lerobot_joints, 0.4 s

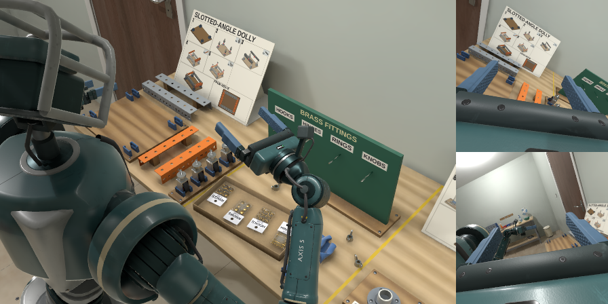R joints 18 40 -3 124 -51 50 -39, 386 -120 448, 15 96 26, 98 -10 -18, 110. L joints -22 20 52 142 -123 57 6, 372 428 319, 98 4 -20, 10 -96 26, 110. Torso joints 455. Base. Camera -187 -682 1058, 52 55 -65, 69 -72 -6
{"right_j1.pos": 18.5, "right_j2.pos": 40.0, "right_j3.pos": -3.0, "right_j4.pos": 124.4, "right_j5.pos": -50.6, "right_j6.pos": 50.2, "right_j7.pos": -38.5, "right_grip.pos": 100, "left_j1.pos": -22.3, "left_j2.pos": 20.3, "left_j3.pos": 51.6, "left_j4.pos": 142.5, "left_j5.pos": -122.8, "left_j6.pos": 56.7, "left_j7.pos": 5.8, "left_grip.pos": 100, "t1.pos": 454.6, "forward.pos": 0.0, "left.pos": 0.0, "turn_left.pos": 0.0}

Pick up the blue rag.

{"right_j1.pos": 6.7, "right_j2.pos": 46.5, "right_j3.pos": -6.4, "right_j4.pos": 127.1, "right_j5.pos": -31.4, "right_j6.pos": 22.3, "right_j7.pos": -67.8, "right_grip.pos": 100, "left_j1.pos": -22.3, "left_j2.pos": 20.3, "left_j3.pos": 51.6, "left_j4.pos": 142.5, "left_j5.pos": -122.8, "left_j6.pos": 56.7, "left_j7.pos": 5.7, "left_grip.pos": 100, "t1.pos": 455.0, "forward.pos": 0.0, "left.pos": -0.2, "turn_left.pos": 0.0}
